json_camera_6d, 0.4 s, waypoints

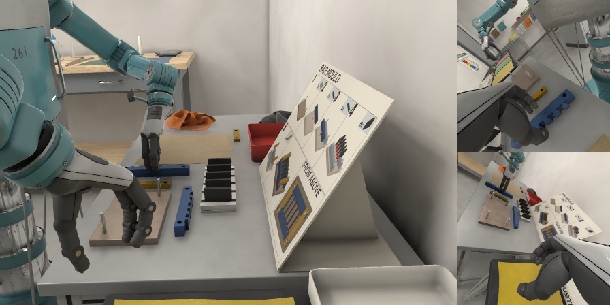R -142 110 464, 3 94 34, 64 -28 71, 51, tips 15 14 124, 21 80 125, 4 80 125. L -184 23 982, 3 94 34, 1 -34 94, 44, tips 15 -18 124, 21 -77 125, 4 -76 125. Base. Camera 383, -3 -94 -34
{"right": {"position": [-0.142, 0.110, 0.464], "rotation": [-0.769, -0.195, 0.609, 0.639, -0.285, 0.715], "gripper": 0.051, "thumb": [0.015, 0.014, 0.124], "index": [0.021, 0.080, 0.125], "middle": [0.004, 0.080, 0.125]}, "left": {"position": [-0.184, 0.023, 0.982], "rotation": [-0.999, 0.021, 0.023, 0.015, -0.337, 0.941], "gripper": 0.044, "thumb": [0.015, -0.018, 0.124], "index": [0.021, -0.077, 0.125], "middle": [0.004, -0.076, 0.125]}, "base": [0.000, 0.000, 0.000]}

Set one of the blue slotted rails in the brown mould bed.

{"right": {"position": [-0.142, 0.110, 0.464], "rotation": [-0.769, -0.195, 0.609, 0.639, -0.285, 0.715], "gripper": 0.051, "thumb": [0.015, 0.014, 0.124], "index": [0.021, 0.080, 0.125], "middle": [0.004, 0.080, 0.125]}, "left": {"position": [-0.183, 0.044, 0.990], "rotation": [-0.999, 0.023, 0.023, 0.014, -0.337, 0.941], "gripper": 0.044, "thumb": [0.015, -0.018, 0.124], "index": [0.021, -0.077, 0.125], "middle": [0.004, -0.077, 0.125]}, "base": [0.000, 0.000, 0.000]}
